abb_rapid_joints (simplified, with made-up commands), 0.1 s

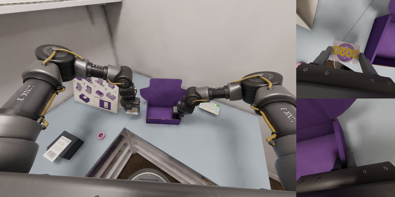R joints 86 25 -121 100 -51 -31 -19, 565 -196 22, 40 0 -92, 0 -100 0, 9. L joints 97 16 -115 101 -66 -2 -10, 515 132 105, 7 0 -100, -6 -100 0, 77. Torso joints 768. Base. Head 3 48. Camera 128 5 662, 67 3 -74, 5 -100 0
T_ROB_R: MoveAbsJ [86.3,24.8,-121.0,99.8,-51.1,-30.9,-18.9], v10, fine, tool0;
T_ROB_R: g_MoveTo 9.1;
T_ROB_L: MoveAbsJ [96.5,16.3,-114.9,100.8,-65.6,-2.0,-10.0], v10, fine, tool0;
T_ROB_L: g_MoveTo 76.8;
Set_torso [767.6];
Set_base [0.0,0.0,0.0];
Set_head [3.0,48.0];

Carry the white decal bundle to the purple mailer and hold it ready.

T_ROB_R: MoveAbsJ [85.9,25.8,-121.0,100.6,-51.1,-32.5,-19.1], v50, fine, tool0;
T_ROB_R: g_MoveTo 0.0;
T_ROB_L: MoveAbsJ [96.5,15.4,-114.7,100.1,-65.7,-1.6,-10.3], v40, fine, tool0;
T_ROB_L: g_MoveTo 67.1;
Set_base [0.0,0.0,0.1];
